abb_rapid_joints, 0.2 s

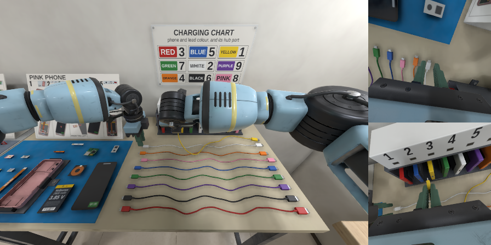R joints 130 8 -98 88 -120 79 -94, 621 24 104, 64 -1 -77, -1 -100 1, 7. L joints 133 29 -110 81 -76 79 -41, 593 186 38, -1 0 -100, 100 1 -1, 21. Torso joints 361. Base. Head 0 37. Camera 217 0 426, 80 0 -61, 0 -100 0
T_ROB_R: MoveAbsJ [129.8,7.9,-98.0,88.4,-120.5,79.0,-94.0], vmax, fine, tool0;
T_ROB_R: g_MoveTo 6.7;
T_ROB_L: MoveAbsJ [133.2,29.4,-109.9,80.5,-76.0,79.2,-41.5], vmax, fine, tool0;
T_ROB_L: g_MoveTo 20.8;
Set_torso [360.9];
Set_base [0.0,0.0,0.0];
Set_head [0.0,37.3];

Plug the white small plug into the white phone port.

T_ROB_R: MoveAbsJ [128.1,8.6,-99.3,88.7,-122.4,77.5,-93.3], vmax, fine, tool0;
T_ROB_R: g_MoveTo 0.0;
T_ROB_L: MoveAbsJ [131.7,29.4,-110.4,80.7,-77.0,77.7,-40.7], vmax, fine, tool0;
Set_base [0.2,0.0,0.0];
